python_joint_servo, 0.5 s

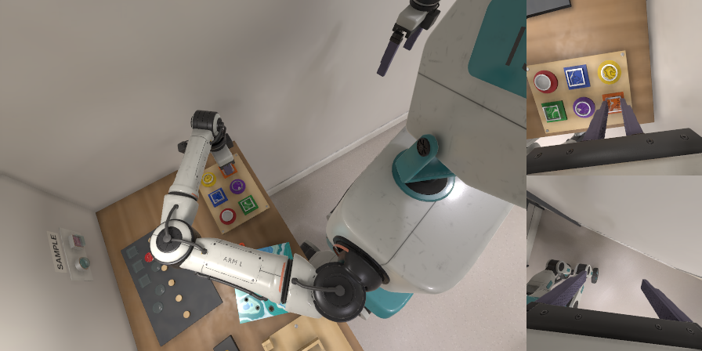R joints 14 108 7 119 -64 100 -150, 308 -404 223, 0 0 -100, 0 -100 0, 128. L joints 88 32 -93 87 -91 87 -51, 512 157 34, 0 0 -100, 96 -27 0, 29. Torso joints 315. Base. Camera 122 301 835, 32 -24 -92, -71 -70 -6
right.servo_j([0.251, 1.886, 0.130, 2.071, -1.108, 1.749, -2.620])
right.gripper.move(0.128)
left.servo_j([1.543, 0.562, -1.615, 1.519, -1.594, 1.512, -0.890])
left.gripper.move(0.029)
torso.move(0.315)
base.move(0.000, 0.000, 0.000)

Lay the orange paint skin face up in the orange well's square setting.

right.servo_j([0.250, 1.887, 0.131, 2.070, -1.108, 1.748, -2.620])
left.servo_j([1.541, 0.565, -1.616, 1.520, -1.595, 1.509, -0.891])
left.gripper.move(0.039)
